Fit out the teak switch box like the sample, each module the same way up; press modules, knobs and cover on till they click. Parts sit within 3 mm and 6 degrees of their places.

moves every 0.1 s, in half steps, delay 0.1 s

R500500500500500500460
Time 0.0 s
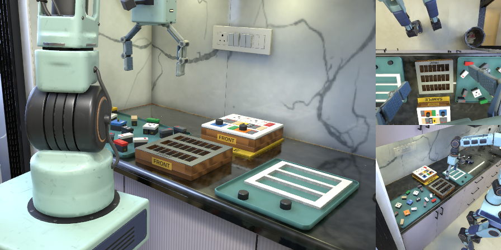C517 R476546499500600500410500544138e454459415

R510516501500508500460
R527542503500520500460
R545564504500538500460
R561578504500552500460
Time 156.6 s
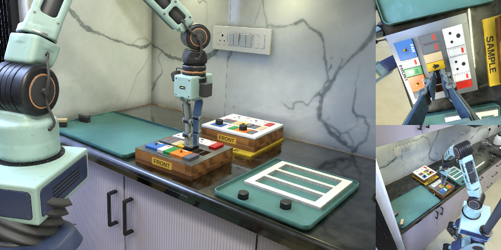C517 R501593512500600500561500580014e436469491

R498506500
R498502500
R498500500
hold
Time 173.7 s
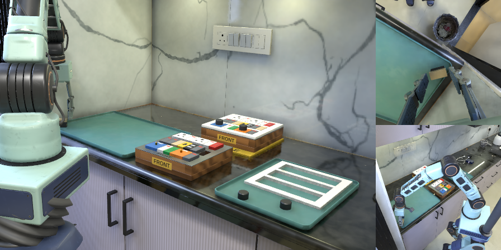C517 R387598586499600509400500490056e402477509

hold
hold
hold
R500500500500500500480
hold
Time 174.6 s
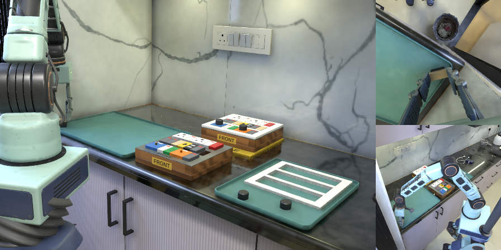C517 R387599586499600509400500490043e402478510

hold
R500500500500500500490
R500482500
R500452500
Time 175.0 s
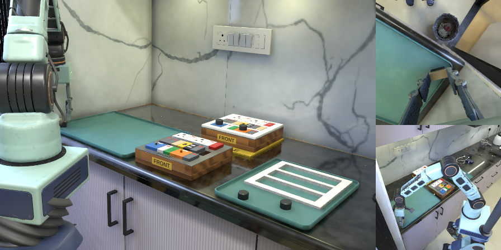C517 R387599586499600508400500490043e402478510

R515430492
R542424482
R573438472
R598464461
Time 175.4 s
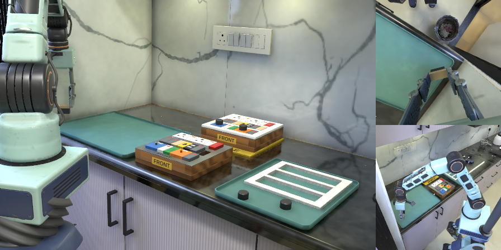C517 R393584584499600509401500490043e405472502

R611484453498496498500
R614494449498490498500
R610500449498484498500
R608502448497480496500
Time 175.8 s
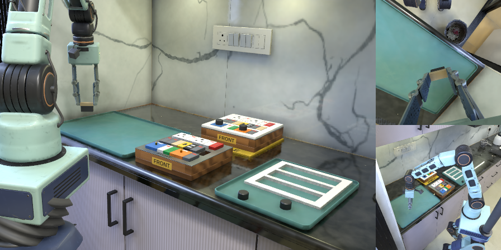C517 R416581573499600509401500485043e413467492

R612500443497478496500
R611500441497478496500
R607500440498476498500
R606500434496474497500
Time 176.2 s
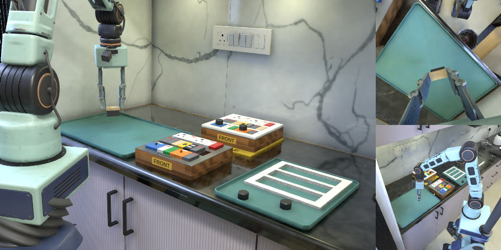C517 R440581561499600507405502469043e420464485

R604500432496474497500
R604500430496472497500
R603500426496472499500
R603500424498472498500
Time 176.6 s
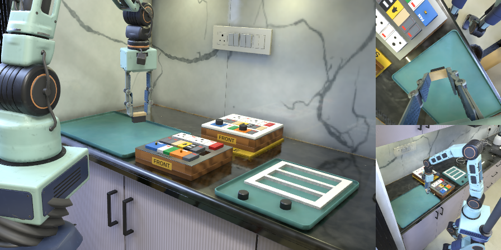C517 R463581546499600505413502450043e425463479

R601500420497474496500
R597500421496474497500
R596500417496474497500
R594500419496476499500
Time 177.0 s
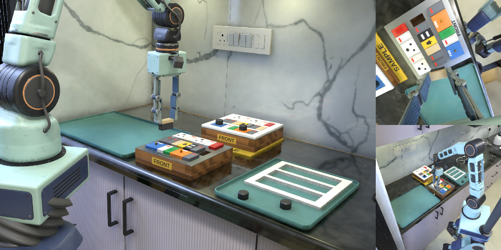C517 R485581528499600503425501434043e430463476

R590500420496478499500
R583500425498482498500
R570500434498486498500
R561500444498490498500
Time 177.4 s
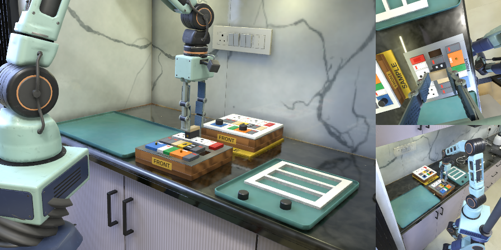C517 R503581511499600501436500423043e437464474

R543500462498494498500
R518500484
R502500498500498498500
hold
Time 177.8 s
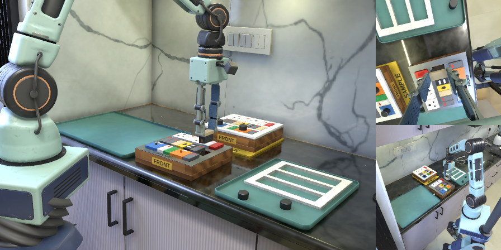C517 R511581504500600500439500421043e442465474

hold
R500512502503500506500
R500522502508500511500
R500526502508500511500
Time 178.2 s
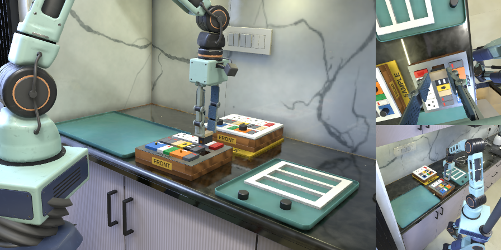C517 R510583505497600502439500420043e443466474

R500526500505500507500
R500522500
R500520500
R498516500
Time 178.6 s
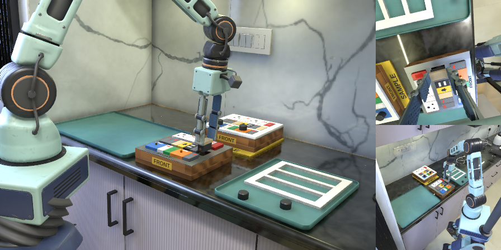C517 R511588505493600505439499420043e448468475

R500516500
R500520500
R500528500
R502530500
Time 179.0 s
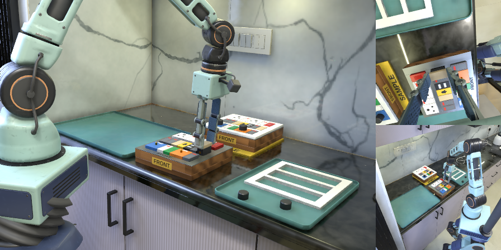C517 R510590504494600505439500421043e449468475

hold
R500500502
R500496502500500500500
R500494502
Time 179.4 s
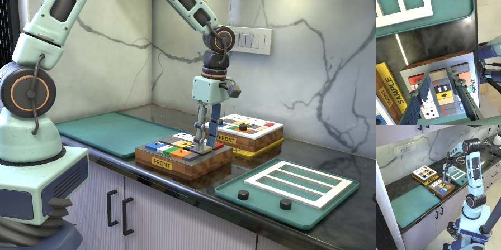C517 R510593505493600505439499421043e450470476

hold
hold
hold
R500498500502500500510
R500498500502500500508
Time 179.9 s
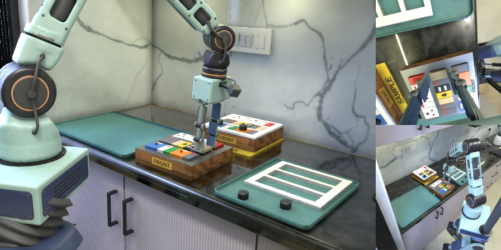C517 R510593505492600504439499421043e450469476

hold
R500500500
R500498500498500500500
R498492502493500493500
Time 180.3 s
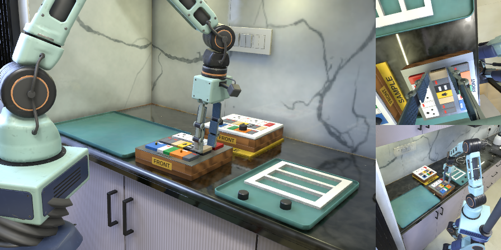C517 R510592505493600505439500421051e450469476

R497488504490500485500
R494490503492500489500
hold
hold
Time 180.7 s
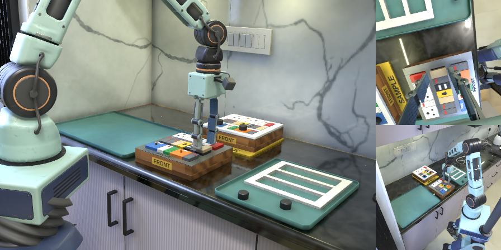C517 R510590505500600500439500420051e446468477

R500502500500500500500
hold
R500500500500500500463
hold
hold
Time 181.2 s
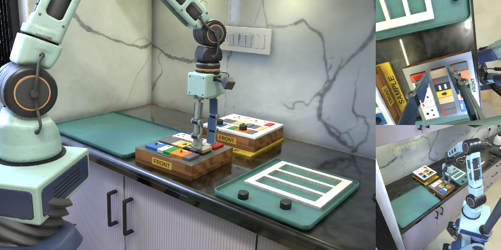C517 R510591505500600500439500420050e445468477

hold
hold
hold
R500502500
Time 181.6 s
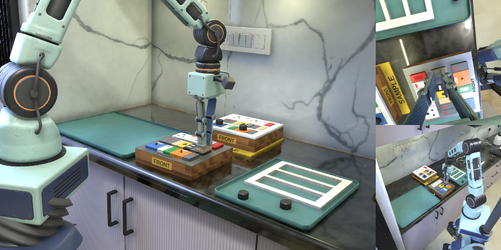C517 R510590505500600500439500420014e445468477

R500510498
R500518498
R500520500
R500524500
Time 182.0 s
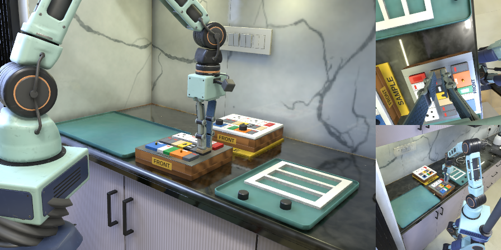C517 R510592505500600500439500420014e446468477

R500530500
R500530500
R500534500
R500536500
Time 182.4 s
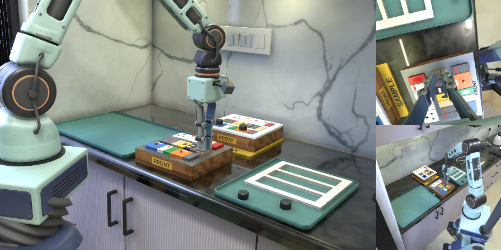C517 R510593505500600500439500421014e447468478

R500530500
R500522500
R500510500
R500502500
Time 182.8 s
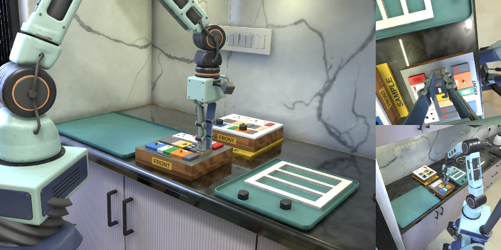C517 R510593505500600500439500421014e447468478

R500500500
hold
hold
R503470496500510500522
R508440485500526500500
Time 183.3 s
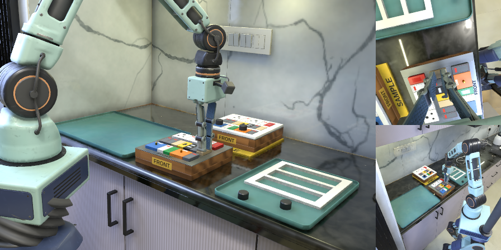C517 R510593505500600500439500421014e447468478

R523440459500552500500
R538460435500574500500
R544480424500586500500
R542490424500590500500
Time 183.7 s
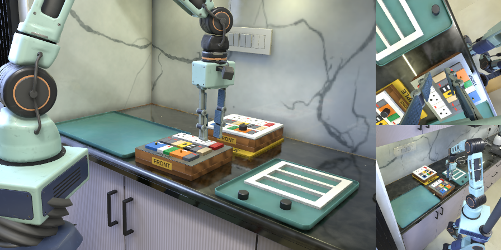C517 R514582497500600500415500447036e443466474

R541498426500590500500e519510508
R543500426498590500500
R544500424498590500500
R544502422500584500500
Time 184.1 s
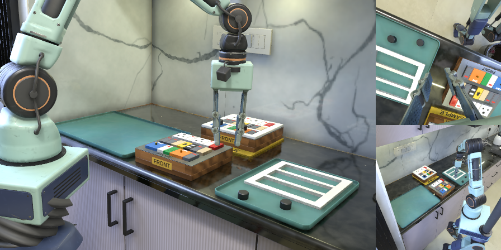C517 R524581480500600500401500514036e447468474

R541502426500570498500
R535500441500552498500
R520500467500530500500
R506500487
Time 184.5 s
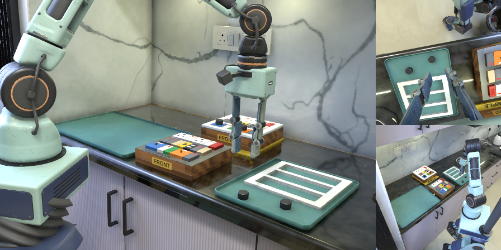C517 R533581465500600500422500562036e454471474

hold
hold
hold
hold
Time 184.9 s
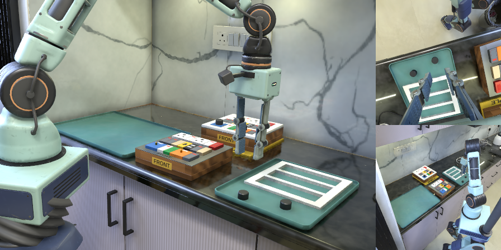C517 R533581463500600500425500566036e455472474

R494532487
R488564473
R488578473
R492570483498500500500
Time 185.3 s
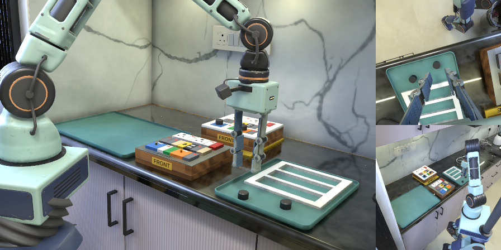C517 R532590459499600500425499566036e458473474

R497556492
R500542498
R500528500
R500520500
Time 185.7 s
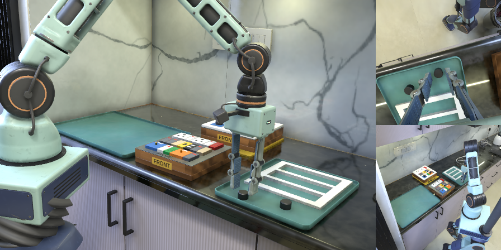C517 R531601458499600499425500566036e463477474

R500510500
hold
hold
R500500500500500500480
hold
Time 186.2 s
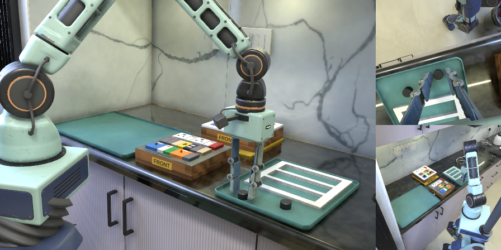C517 R531603458499600499425500566036e465478475

hold
hold
hold
hold
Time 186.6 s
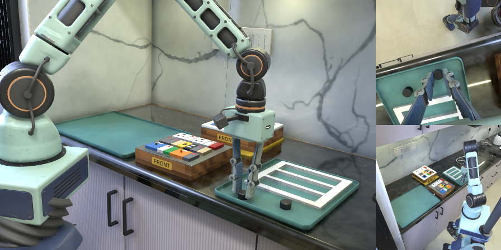C517 R531603458499600499425500566023e465478475

R500494500500498500490
R500470500500494500500
R499442506500488500500
R489426526500468500500
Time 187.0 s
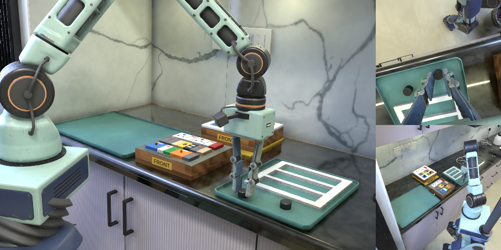C517 R531601458499600499423500564023e463477474

R480424547500446500500
R469438569500428500500
R461456584500418502500
R453474587500414502500
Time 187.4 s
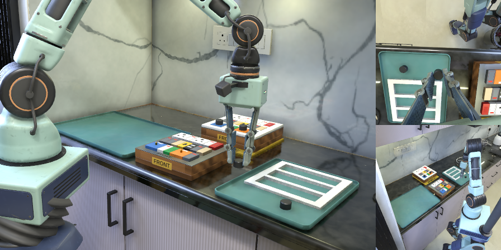C517 R527585467500600500405500532023e452469472

R446486582500416502500
R435492573502418500500
R426498568502418500500
R423500558500424502500
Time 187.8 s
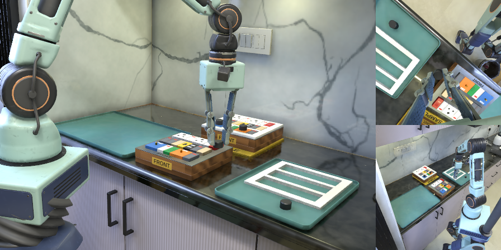C517 R515581485500600499405500469023e441465470

R422500551500434502500
R429500540502448502500
R439500528502462502500
R466500515500482502500
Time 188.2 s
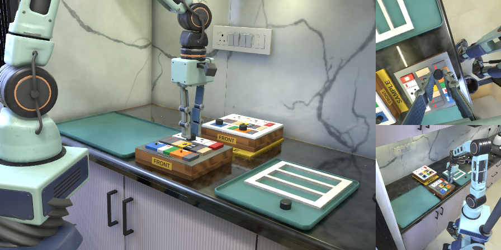C517 R498581497501600500432500426023e432461467

hold
R500502500500500500500
R502500500500500500500
R500502500
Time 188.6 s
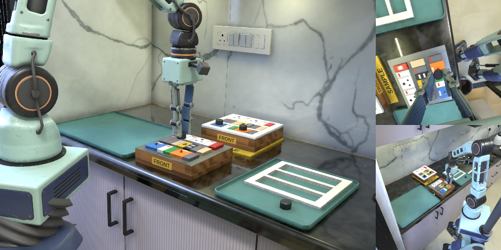C517 R494581499500600500439500421023e429461466

R500510500
R500520502
R500526502
R500526500
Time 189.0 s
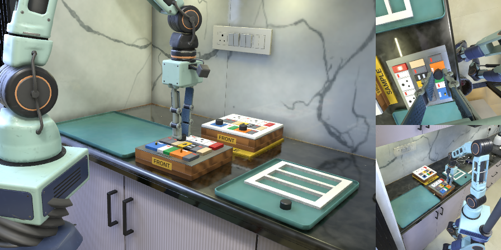C517 R494583499500600500439500421023e431461467

R500522500
R500518500
R502518500
R500518500
